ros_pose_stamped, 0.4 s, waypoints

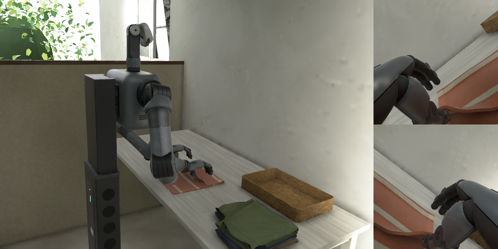R 396 -117 859, 54 -1 -84, 84 -2 54, 50, tips 17 14 124, 27 80 125, 6 80 124, -16 80 121. L 421 108 860, 54 -5 -84, -84 7 -54, 50, tips 17 -13 124, 27 -80 124, 6 -80 124, -16 -80 121. Base. Camera -474 -1333 1548, 51 82 -27, 86 -52 4
right_pose: {position: {x: 0.3957, y: -0.1172, z: 0.8594}, orientation: {x: 0.685, y: 0.671, z: 0.201, w: 0.200}}
right_gripper: {position: 0.0499}
right_thumb: {thumb_x: 0.0171, thumb_y: 0.0136, thumb_z: 0.1238}
right_index: {index_x: 0.0265, index_y: 0.0797, index_z: 0.1248}
right_middle: {middle_x: 0.0056, middle_y: 0.0803, middle_z: 0.1244}
right_ring: {ring_x: -0.0156, ring_y: 0.0801, ring_z: 0.1209}
left_pose: {position: {x: 0.4213, y: 0.1081, z: 0.8598}, orientation: {x: -0.648, y: 0.708, z: -0.209, w: 0.188}}
left_gripper: {position: 0.0501}
left_thumb: {thumb_x: 0.0171, thumb_y: -0.0134, thumb_z: 0.1237}
left_index: {index_x: 0.0266, index_y: -0.0800, index_z: 0.1244}
left_middle: {middle_x: 0.0056, middle_y: -0.0799, middle_z: 0.1243}
left_ring: {ring_x: -0.0155, ring_y: -0.0800, ring_z: 0.1210}
base: {forward: 0.0000, left: 0.0000, turn_left: 0.000}

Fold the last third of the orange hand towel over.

right_pose: {position: {x: 0.3683, y: -0.1155, z: 0.9079}, orientation: {x: 0.700, y: 0.688, z: 0.135, w: 0.136}}
right_gripper: {position: 0.0503}
right_thumb: {thumb_x: 0.0170, thumb_y: 0.0133, thumb_z: 0.1240}
right_index: {index_x: 0.0264, index_y: 0.0796, index_z: 0.1248}
right_middle: {middle_x: 0.0056, middle_y: 0.0804, middle_z: 0.1244}
right_ring: {ring_x: -0.0151, ring_y: 0.0802, ring_z: 0.1209}
left_pose: {position: {x: 0.3939, y: 0.1094, z: 0.9076}, orientation: {x: -0.662, y: 0.726, z: -0.143, w: 0.124}}
left_gripper: {position: 0.0504}
left_thumb: {thumb_x: 0.0170, thumb_y: -0.0127, thumb_z: 0.1237}
left_index: {index_x: 0.0267, index_y: -0.0805, index_z: 0.1243}
left_middle: {middle_x: 0.0056, middle_y: -0.0800, middle_z: 0.1242}
left_ring: {ring_x: -0.0160, ring_y: -0.0801, ring_z: 0.1211}
base: {forward: -0.0005, left: 0.0000, turn_left: 0.000}
